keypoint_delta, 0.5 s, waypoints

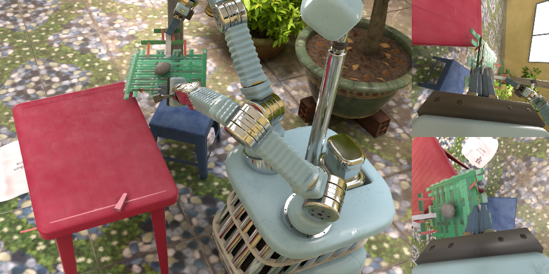R -108 1193 1830, -46 85 -26, 2 31 95, 4. L -116 1204 1483, -51 48 72, 1 -83 56, 5. Camera 1832, 2 69 72, 100 -3 0

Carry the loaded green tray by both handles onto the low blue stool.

R574530580494504518496500510 L537532586516502508514494514
